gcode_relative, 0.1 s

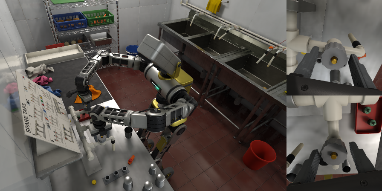R 505 -188 226, 0 0 -100, 18 -98 0, 56. L 502 82 226, 0 0 -100, -100 3 0, 56. Base. Camera 643 662 1095, -41 -61 -68, -86 51 7

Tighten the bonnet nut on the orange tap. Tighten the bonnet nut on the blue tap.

G4 P0
